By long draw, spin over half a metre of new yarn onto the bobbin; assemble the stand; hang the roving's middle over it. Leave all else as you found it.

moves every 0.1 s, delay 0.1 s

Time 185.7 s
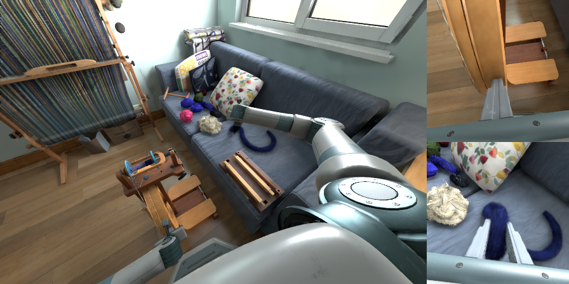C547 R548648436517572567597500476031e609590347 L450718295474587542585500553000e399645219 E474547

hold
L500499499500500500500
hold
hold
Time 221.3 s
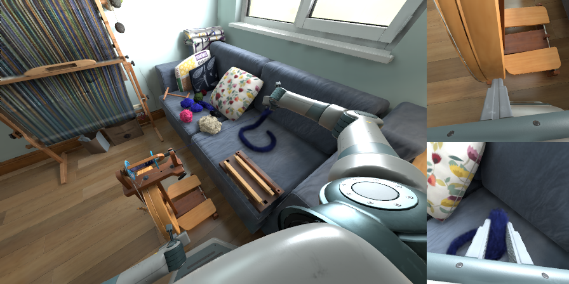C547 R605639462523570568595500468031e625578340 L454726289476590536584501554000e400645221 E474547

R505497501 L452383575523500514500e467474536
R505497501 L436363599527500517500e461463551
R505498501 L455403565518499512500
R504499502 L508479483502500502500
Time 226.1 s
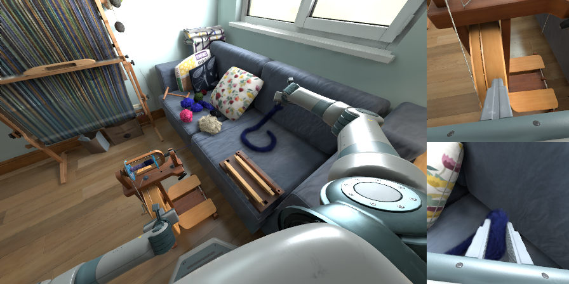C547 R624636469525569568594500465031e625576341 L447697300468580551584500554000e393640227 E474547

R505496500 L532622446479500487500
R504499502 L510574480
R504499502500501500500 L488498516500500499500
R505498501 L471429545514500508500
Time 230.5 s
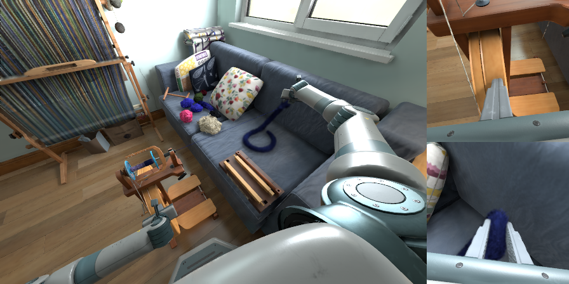C547 R636635474526569568593500464031e622576343 L438688315464575556584500554000e389635234 E474547

R506495499 L560619406478500486500e536534456
R505495499 L543634430477500486500
R504498501 L519596467
R504499501 L497531501495500496500
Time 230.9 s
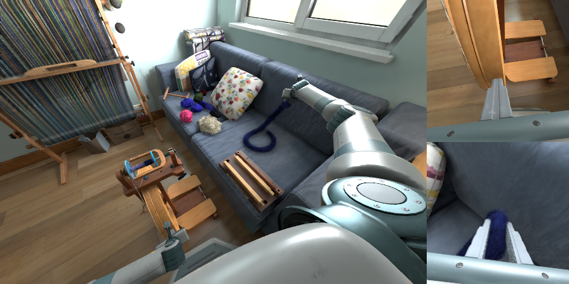C547 R638634474527568568593500463031e621576344 L455724288475589537584501554000e399645223 E474547

R505498501 L477454535509500505500
R504497500501500500500 L460399562520500512500
R501497499 L442368591526500516500
R496499497 L444379587523500514500
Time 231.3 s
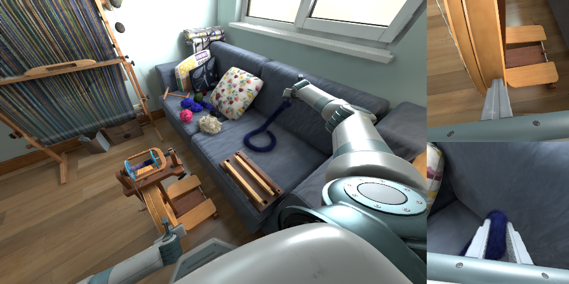C547 R639634475527568568593500463031e621576345 L448709299470584546584501554000e396642226 E474547

R488500495 L488447517509500505500
R480501492500499500500 L537527439492500495500
R474500489 L559600405480500488500
R471500487499498500500 L553638416475500485500
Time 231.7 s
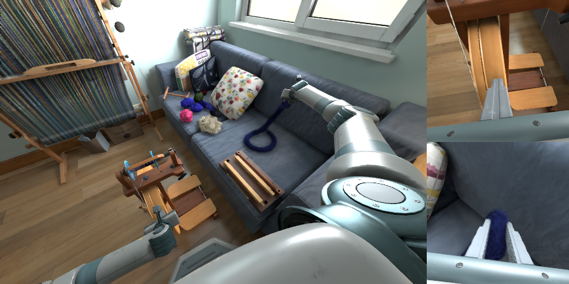C547 R636635473527568568593500463031e622576343 L445694303467579552584500554000e390637231 E474547

R467503488 L528614453480500488500
R464505488e503498497 L507561487489500492500
R463505487499499501500e503498497 L484482523504500501500
R463503485500498501500e503500498 L468419550517500509500e476482523
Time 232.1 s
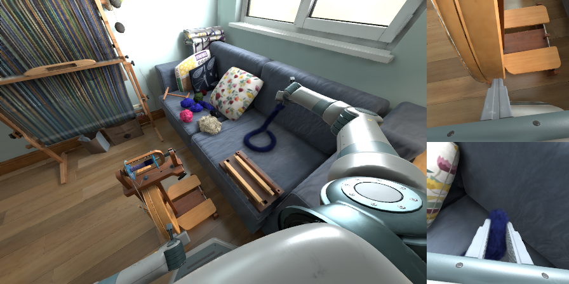C547 R624636469526569568594499465031e625576341 L453725290476590537584501554000e399644223 E474547

R462503485 L449378579524500515500
R462504485499498500500 L437365598526499517500
R462504486 L467417550515499510500
R462504486499498500500 L520494466498500499500
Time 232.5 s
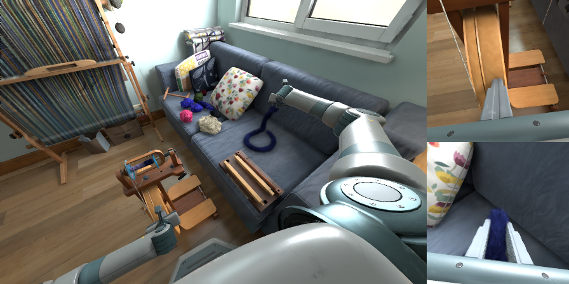C547 R614638466524569568594500466031e626576341 L439691313464575555584500554000e391638232 E474547

R464503485 L555575411484500490500
R467501484 L559628407476500485500
R468502485499499501500 L538629438478500486500
R466505486499498501500 L515585474485500490500
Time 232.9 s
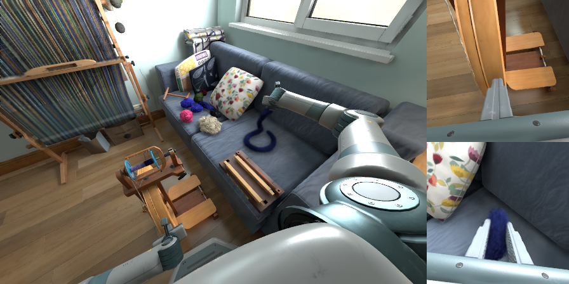C547 R603639461523569568595500468031e625577341 L452712293471585543584501554000e395642226 E474547

R464505486 L493515508497500497500
R464504484499498500500 L474441539512500506500
R463503484 L456391568522500513500
R464503483 L439365596527500517500e462463548
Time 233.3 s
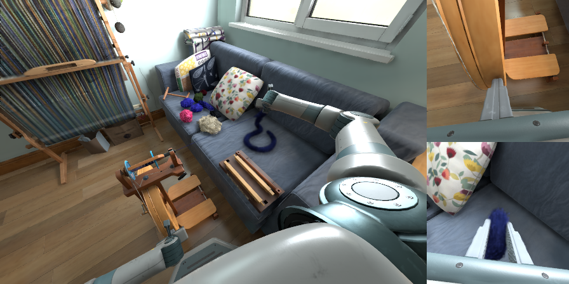C547 R592641457522570568595500470031e624579341 L451717294473587542585500553000e397644224 E474547

R463504484499499500500 L450390578521499513500
R463505484499498500500 L499463501505499503500
R464504484 L544545429489500493500
R467501483 L560610404479500487500
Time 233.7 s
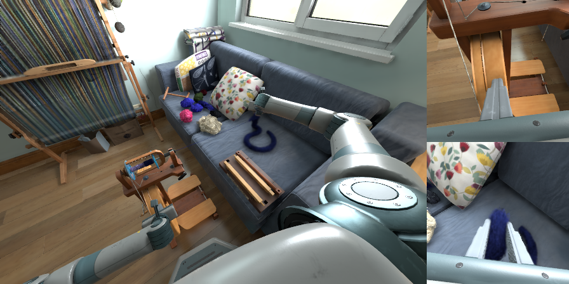C547 R580643451521571567596499471031e622581341 L441689310465576555584500554000e389635234 E474547

R468501483500498501500 L548637422476500485500
R467503484 L524605460482500489500
R466505484499498500500 L502547494491500494500
R464504483 L481467529506500503500
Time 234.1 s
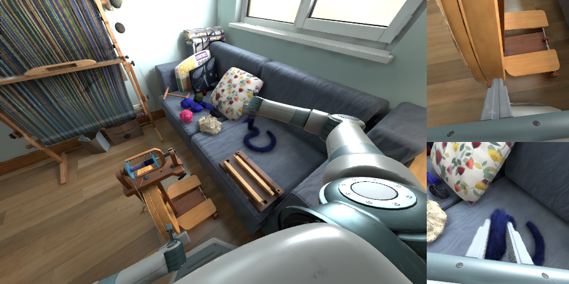C547 R570644447519571568596500473031e619584343 L455726288475590537584501554000e399645223 E474547

R464503482499499500500 L464409556518500511500
R464503482 L445372586525500515500
R464504482499498500500 L439370594525500516500
R465504482 L477431535512500507500
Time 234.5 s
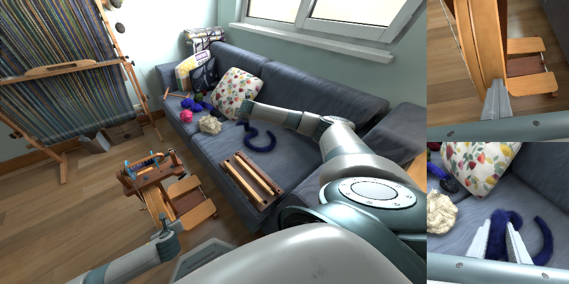C547 R558645442518572567597500474031e614587346 L444700306467580551584500554000e394640229 E474547

R465504482500498500500 L529510452496500497500e513513482
R467502481 L558588407482500489500
R468501481500499501500 L557635410476500485500
R468503483 L533623445479500487500
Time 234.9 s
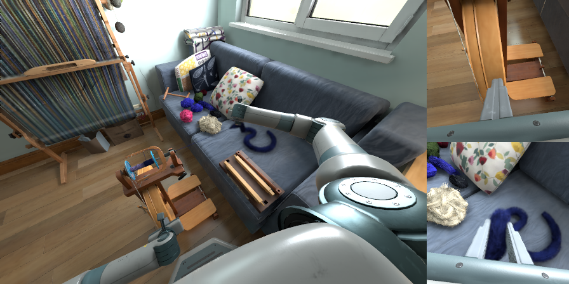C547 R546647435517572567597500476031e608591348 L451708295471584546584500554000e396642226 E474547

R467505484499498500500 L511575480
R466505482 L488498515500500499500
R465503480499498500500 L471429545514500508500
R465503480 L453384574523500514500
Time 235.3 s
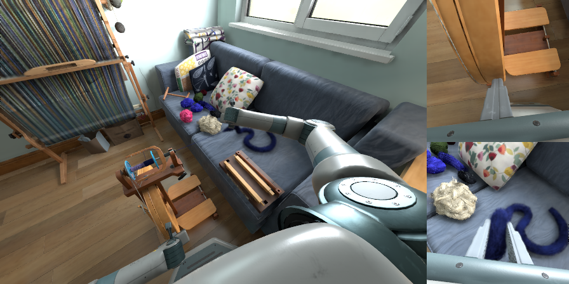C547 R536649430515573567597500478031e602594349 L451719293474588540584500554000e397643225 E474547

R465503480 L437363599527500517500
R465504480500498500500 L458403564518499511500
R464505480 L510478482502499501500
R467504480499498500500 L551560418486500491500
